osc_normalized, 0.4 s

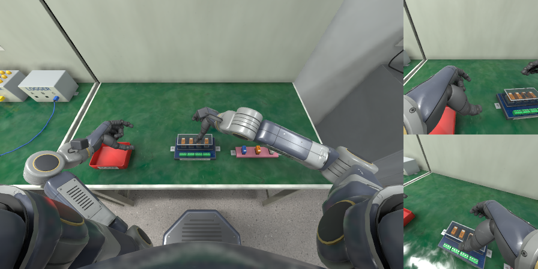R 439 20 147, -4 53 -85, 100 7 0, 84, tips 15 -3 124, 21 95 126, 4 97 125, -12 97 122, -28 98 106. L 401 258 153, 27 -62 -74, -96 -21 -17, 47, tips 15 -4 125, 15 -89 125, 6 -44 74, -10 -40 66, -21 -39 59. Base. Head 0 57. Camera 102 0 632, 54 0 -84, 0 -100 0

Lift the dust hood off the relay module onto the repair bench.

[-0.001, 0.012, -0.321, 0.000, 0.000, 0.000, -0.36, 0.004, 0.085, 0.001, 0.000, -0.037, 0.002, 0.000, -0.020, 0.000, 0.000, -0.020, 0.000, 0.006, -0.017, 0.007, 0.107, -0.355, -0.200, 0.131, 0.227, -0.242, -0.01, 0.000, 0.000, 0.000, 0.000, 0.000, 0.000, 0.000, 0.000, 0.000, 0.000, 0.000, 0.000, 0.000, 0.000, 0.000, 0.000, 0.000, 0.000, 0.000, 0.000]
